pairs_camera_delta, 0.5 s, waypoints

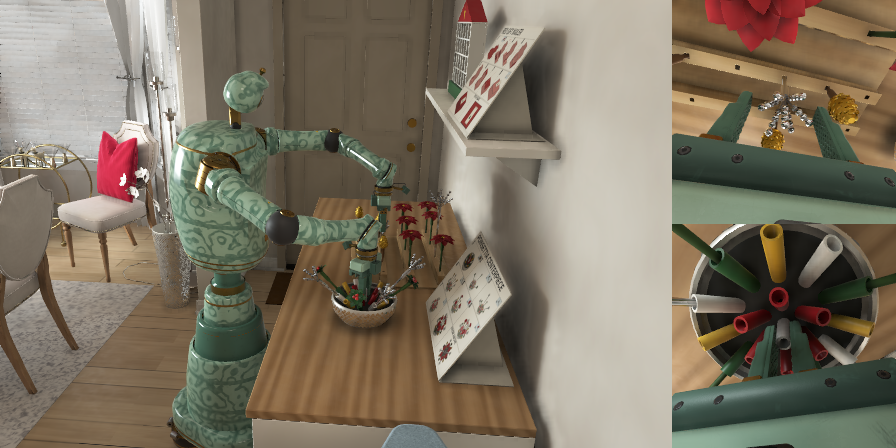R 89 211 1682, -2 94 35, 58 -27 77, 15. L 172 3 2029, -1 94 35, -2 35 -94, 70. Base. Camera 1691, 2 -94 -35

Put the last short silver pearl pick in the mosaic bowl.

R: position x=-2 y=+4 z=+1 rotation rx=+0.2 ry=-0.9 rz=-0.4 grip=-15 | L: position x=+2 y=-9 z=-3 rotation rx=+0.0 ry=+0.0 rz=+0.0 grip=-20 | base forward=+0 left=+0 turn_left=+0.0
